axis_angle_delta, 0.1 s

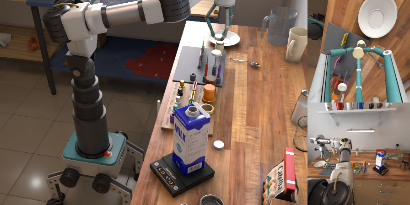R 573 180 1009, -1 -1 -100, 99 -11 -1, 33, tips 0 -24 198, 18 11 199, -21 12 199. Base. Camera 582 -1231 1770, -16 76 -63, 98 21 0

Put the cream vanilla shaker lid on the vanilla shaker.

position: 0.6 1.4 -1.5; rotation: 0.21 -0.49 0.85 0.9; gripper: 1.9; thumb: 0.0 1.9 -0.6; index: -2.4 -1.5 -1.0; middle: 2.5 -1.6 -1.0
base: 0.0 0.0 0.0
